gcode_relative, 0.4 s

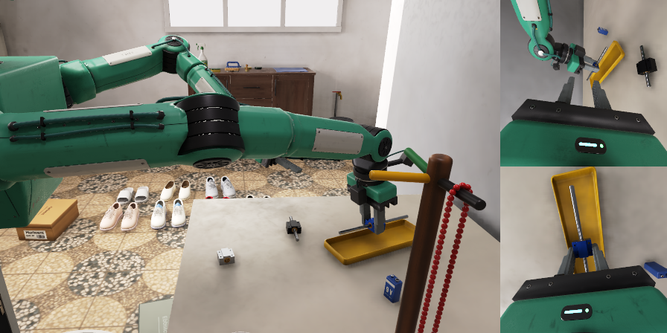R 852 -110 58, 20 5 -98, 24 -97 0, 33. L 712 36 167, 60 -76 -24, -21 15 -97, 36. Camera 451 -794 500, 15 92 -37, 99 -16 0

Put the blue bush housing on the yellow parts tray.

T1 G91 G1 X-0.5 Y0.2 Z-2.1 A0.0 B0.0 C0.0 S23.5
T2 G91 G1 X0.0 Y0.1 Z0.0
